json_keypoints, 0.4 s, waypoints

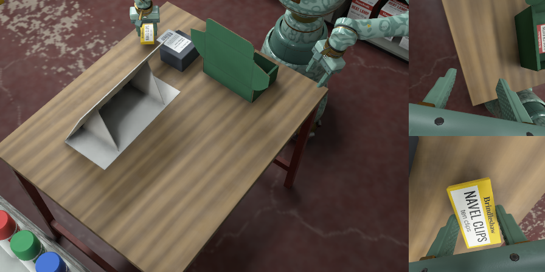R 590 -403 40, -1 -1 -100, 66 -75 0, 53. L 500 288 182, 19 -19 -96, -46 -88 8, 60. Base. Camera 1593 639 1459, -44 -33 -84, -61 80 1
{"right": {"points": [591.4, -401.8, 159.6, 565.9, -375.6, 39.5, 614.2, -430.9, 39.7]}, "left": {"points": [476.2, 310.3, 297.3, 481.0, 252.1, 185.0, 518.1, 323.1, 178.6]}, "base": [0.0, 0.0, 0.000]}

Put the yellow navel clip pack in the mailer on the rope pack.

{"right": {"points": [570.4, -363.4, 240.3, 548.4, -336.5, 120.1, 590.1, -393.4, 120.4]}, "left": {"points": [475.5, 310.4, 297.7, 480.3, 252.3, 185.4, 517.5, 323.2, 179.1]}, "base": [0.0, 0.2, 0.000]}
